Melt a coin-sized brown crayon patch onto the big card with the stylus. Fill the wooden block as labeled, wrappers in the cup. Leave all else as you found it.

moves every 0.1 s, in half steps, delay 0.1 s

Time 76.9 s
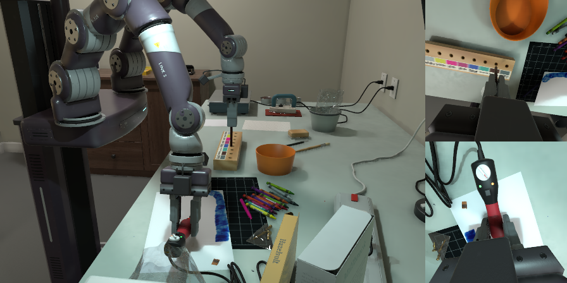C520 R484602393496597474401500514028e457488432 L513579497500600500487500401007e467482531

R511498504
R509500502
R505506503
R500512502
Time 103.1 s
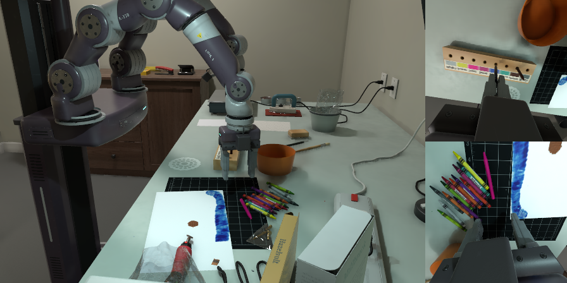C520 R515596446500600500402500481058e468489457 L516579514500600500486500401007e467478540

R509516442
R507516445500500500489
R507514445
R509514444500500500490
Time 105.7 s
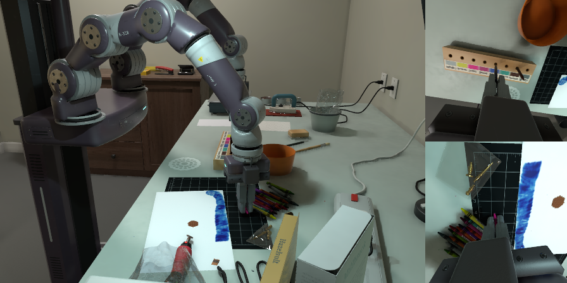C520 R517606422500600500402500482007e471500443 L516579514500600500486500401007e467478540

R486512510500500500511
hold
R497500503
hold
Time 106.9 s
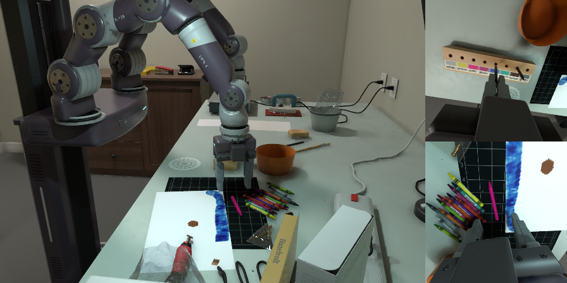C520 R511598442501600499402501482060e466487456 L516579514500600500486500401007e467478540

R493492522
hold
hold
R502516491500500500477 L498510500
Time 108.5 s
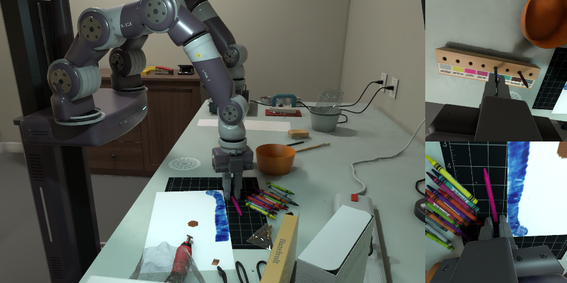C520 R511609442500600500402500482016e471496453 L516586514500600500486500401007e470482538

L499518502
L500516502500500500509
L500508500
R500498500500500500497 L498502500
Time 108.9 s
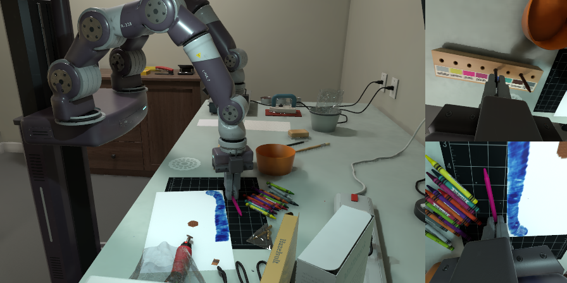C520 R511609442500600500402500482007e471496453 L516590514500600500486500401016e471484538

R498498500500500500505
L499496502
L499480502
L498462500
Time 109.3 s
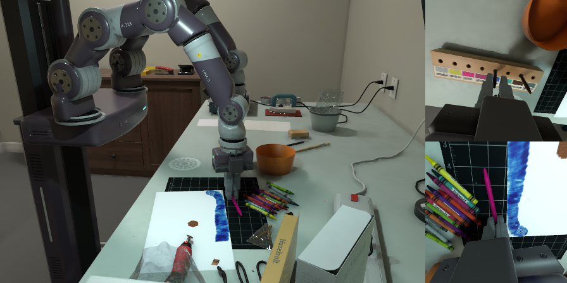C520 R511609442500600500402500481007e471495453 L516590514500600500486500401016e471483538

L496454501
L496456501
L499474502
R500498502
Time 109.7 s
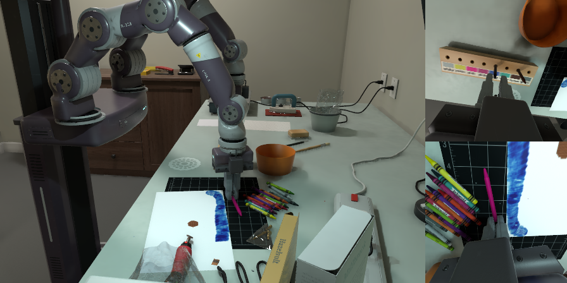C520 R511609442500600500402500481007e471496453 L516582513500600500486500401016e468479539

hold
hold
R498476500
R497456503500496500500
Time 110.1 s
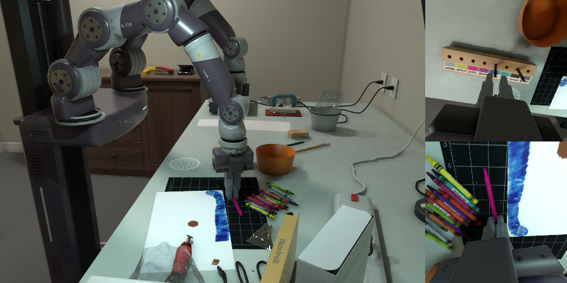C520 R511609442500600500402500481007e470494454 L516581514500600500486500401016e468479539

R495458505504490499500
R494472510506482499500
R493484512508472498500
R490492517510466498500
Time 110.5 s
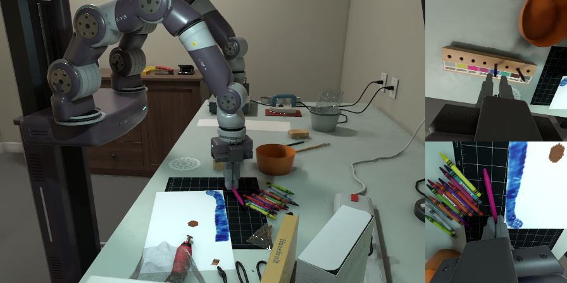C520 R510601443501600503404502472007e467490454 L516581514500600500486500401016e468479539

R490494517510464498500
R490496517509466496500
R490496517509466496500
R490496517509466496500
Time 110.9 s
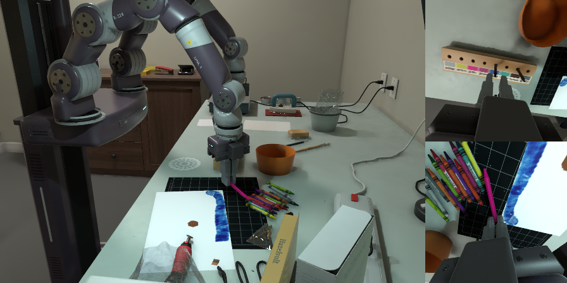C520 R508600447502599510415507448007e466489454 L516581514500600500486500401016e468479539

R489496515509468494500
R489496515509468494500
R490496517509466494500
R492496516508466492500
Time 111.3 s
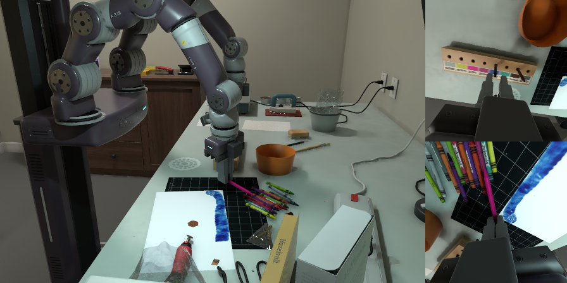C520 R507600450503599516429513431007e465488453 L516581514500600500486500401016e468479539

R492496516508466492500
R490496517508466492500
R490496517510468491500
R490496517510468489500
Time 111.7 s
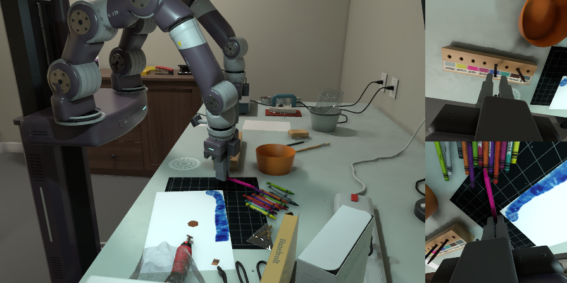C520 R505600454503597524453523415007e463488452 L516581514500600500486500401016e468479539

R489496515508468490500
R490496517508466490500
R490496517509466487500
R490496517509468487500
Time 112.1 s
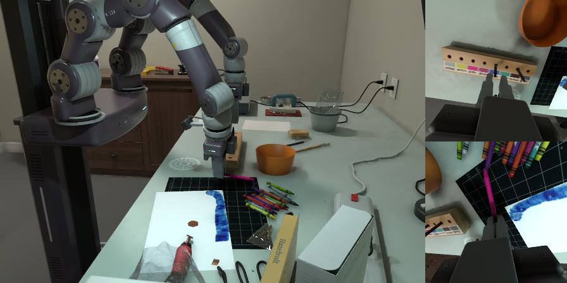C520 R503599456504595530474530408007e462488452 L516581514500600500486500401016e468479539

R490494517507468488500
R490496517507468486500
R491496514509470486500
R489496515509470486500
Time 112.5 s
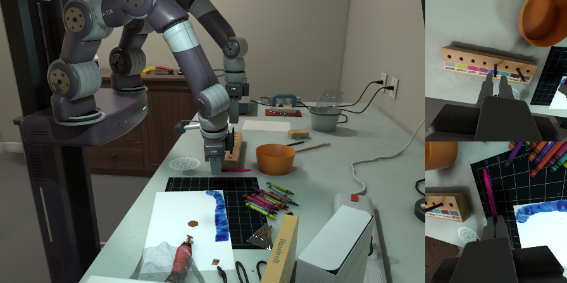C520 R501599460505593537500537407007e461488452 L516581514500600500486500401016e468479539

R490494517507470486500
R490496517506468484500
R490496517508468484500
R490496517508470484500
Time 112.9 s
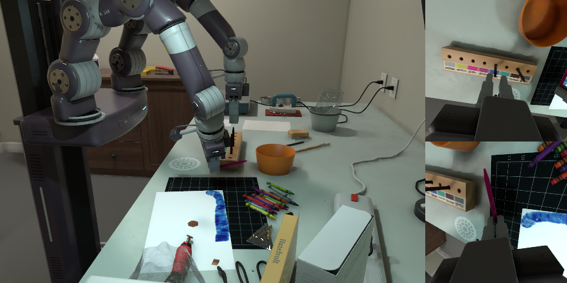C520 R499598464506589544529541413007e459489451 L516581514500600500486500401016e468479539

R489494515508472484500
R489494515508472482500 L496498499498500499503
R490496517506470482500 L482492492484500502500
R492496516506470480500 L468484485470500505500
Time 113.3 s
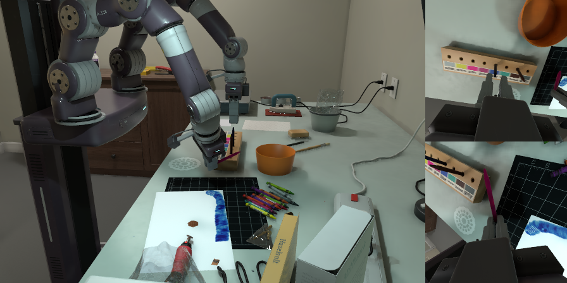C520 R497597467507586551552540425007e458490451 L515581513500600498486498401019e467478541

R490494517507472480500 L465480482464500504500
R489494515507472480500 L462480480464500504505
R489496515507472480500 L462480480465500506500
R492496516507474480500 L464478480463500507503
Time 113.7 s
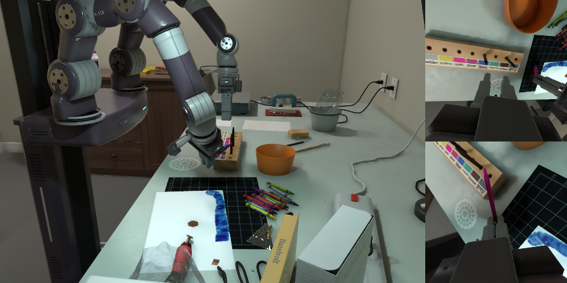C520 R495597470508582557573534441007e457491451 L508577509497596474487473404024e462474546

R492496516507474480500 L462478480462502505500
R490494517507472478500 L462476480462500505503
R489494515507474476500 L462476480460500505500
R489496515507474478500e501502498 L462478478460500505500
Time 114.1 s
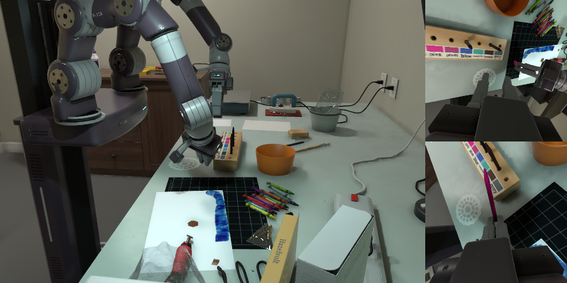C520 R494596473508578562587525457007e456492451 L501573505494588452488452413030e459472550

R489496515507474478500 L466484477466500504500
R491496514507476476500 L472496476472500505500
R489494515507476476500 L481514474482500502500
R491494514505478478500 L490528474492500502503
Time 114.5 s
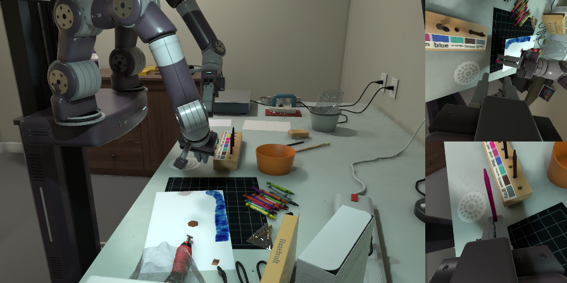C520 R492595477510573568597508477007e455493450 L494571500491572431490431429030e459475552

R494496510503486485500 L494522483
hold
hold
L499498502
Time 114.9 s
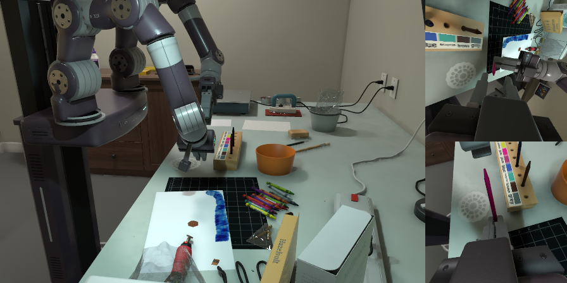C520 R491595478510571570599500486007e455493450 L493575497490571430491429430033e460477551

hold
hold
hold
L497514486500500498494
L496530474500500498489
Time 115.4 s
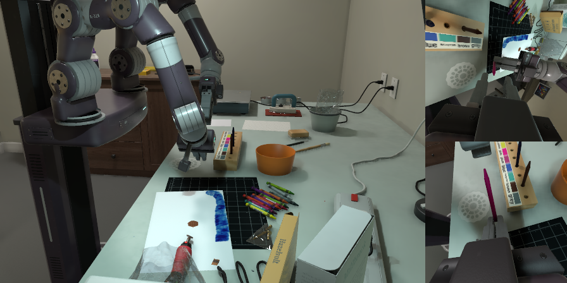C520 R491595478510571570599500486007e455493450 L493575496491571430491429430033e461478550

L495536470
R498500500500498500500 L493532473
L496520482
hold
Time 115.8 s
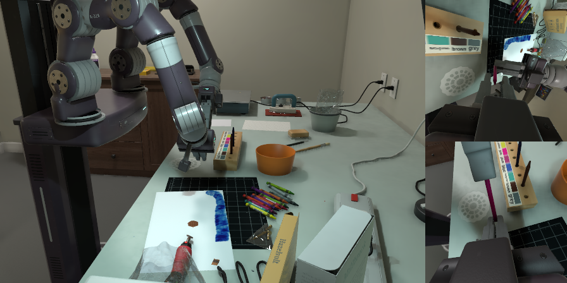C520 R491595478509571570599500487007e455493450 L492583490490571430490429430022e464482546

hold
L499498502500500500485
hold
hold
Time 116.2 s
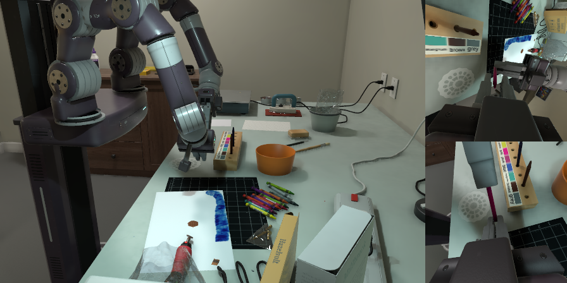C520 R491595478509571570599500487007e455493450 L492583490491571430490429430007e464482546

hold
R498498500500500500518 L498498500500500500497
hold
hold
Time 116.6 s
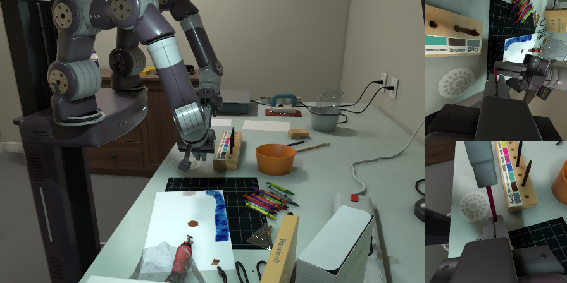C520 R491595478509571570599500487025e455493450 L492583490491571430490430430007e464482546

hold
R500498498500500500505 L499496504
R496494484500502500500 L502486518
R494490468499504502500 L508476533506500499500
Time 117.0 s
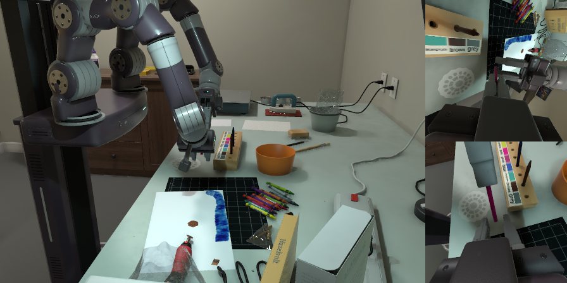C520 R491595478509571570599500487030e455493450 L492583490490571430490430430007e464482546

R500492467496510511500 L517482545516500498500
R506496472494518520504 L528492549526500496500
R511500479491524523500 L535500553532500496500
R512502483490526525500 L538502557536500496500
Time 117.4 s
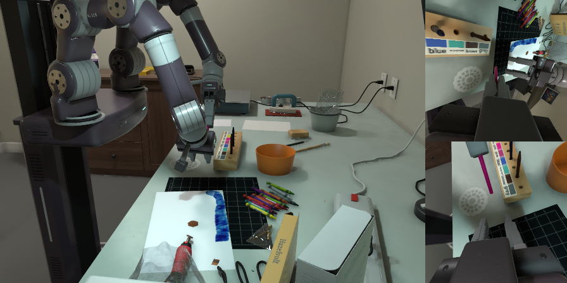C520 R491594471509573568597508479034e454492447 L496579499492578438490437423007e462478549

R511500485490526525500 L537502559536500496500
R512500483489528523503 L539500559537500493500
R510500483491528521500 L539500559537500493500
R510500483491528521500 L539498559536500496500
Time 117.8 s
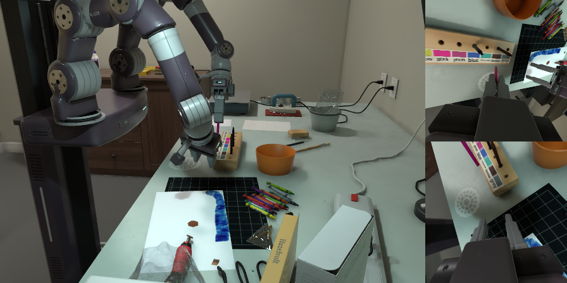C520 R494594467508579560588523459037e455490448 L505580511495591459488459410007e463475550

R510500483491528521500 L539496559536500496500
R512502483491528521504 L537498559538500495500
R512500483491530521500 L539496559537500493500
R510500483490530519500 L536496555534500494500
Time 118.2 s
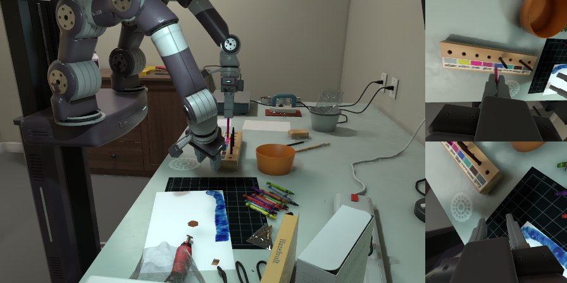C520 R497595463507584553573532439041e457489448 L513579523497599484486484402007e466475549

R510500483488530519500 L521496536524500496500
R511500485488530517503
R512500483490532517500 L500498502
R510500483490532517500
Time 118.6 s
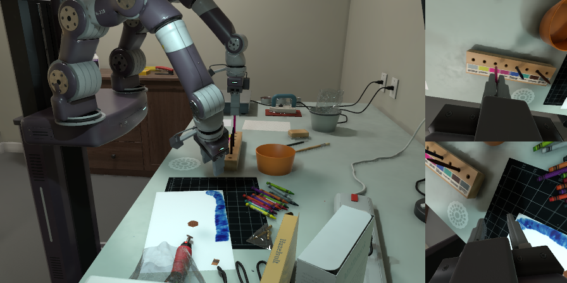C520 R499595459506589545552536422044e458488449 L518579530500600500486500401007e468476548

R510500483489532515500
R512500483489532515504
R512500483489532515500
R510500483489532513500
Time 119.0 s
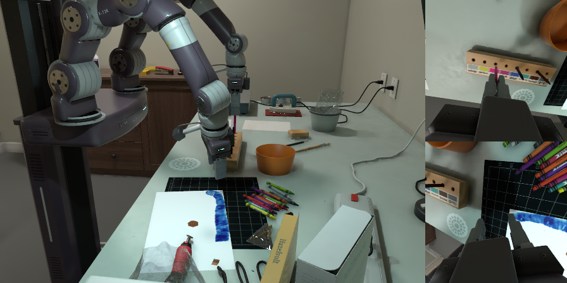C520 R502595455505593537526534410048e459487450 L518579530500600500486500401007e468476548

R510500483488534511500
R510498483488534511503
R512498483488534511500
R512500483488534511500
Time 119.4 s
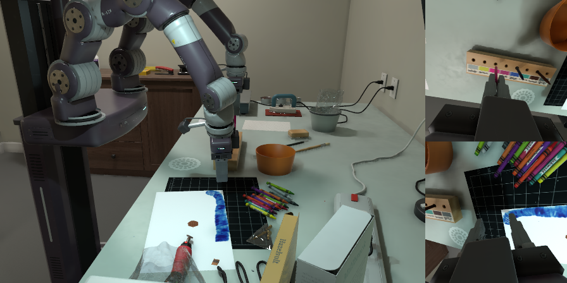C520 R505596451504596528500528404051e461487451 L518579530500600500486500401007e468476548

R510500483490534509500
R512498483490534509504
R510500483488534509500
R510500483487534507500
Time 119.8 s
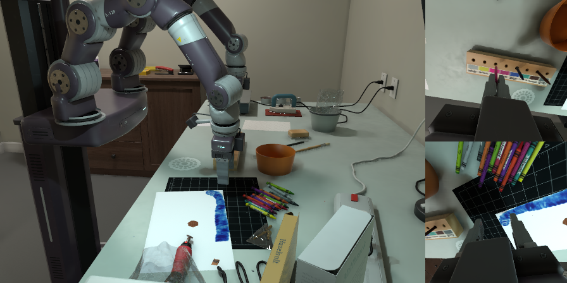C520 R508596447503598520473520406055e463488451 L518579530500600500486500401007e468476548

R510498483487536505500
R512498483487536505503
R512498483489534505500
R512498481489534505500
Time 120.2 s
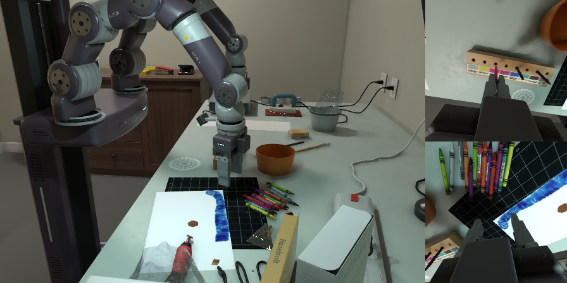C520 R510596443502599510448509415058e464488452 L518579530500600500486500401007e468476548

R510500481486534503500
R510498483488534501500
R506498492492520500500
R500498498496506501503
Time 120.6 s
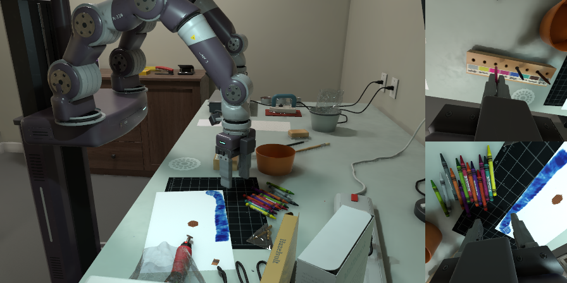C520 R513596439500600501428501431058e466489453 L518579530500600500486500401007e468476548

R498498500
hold
hold
hold
R498518500500500500472 L499512502
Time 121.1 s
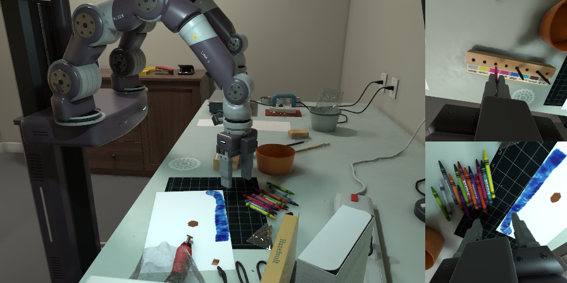C520 R514596439500600500426500433061e466490453 L518579530500600500486500401007e468476548

R500536498500500500460 L499524504
R501540496500500500462 L499526502
R501534498 L498520500
R500528500 L496514501
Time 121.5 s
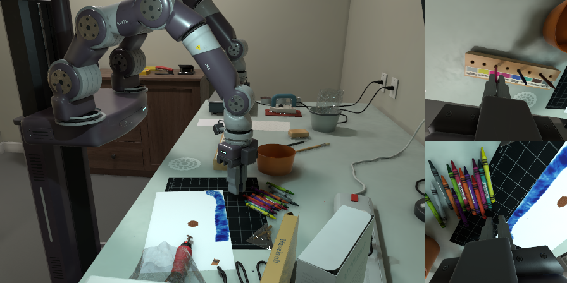C520 R514603438499600500426499433012e469494452 L518584531500600500486500401007e469478548

R498522500 L499510502
R498518500 L499508502
R498516500 L498506500
R498508500 L498504500
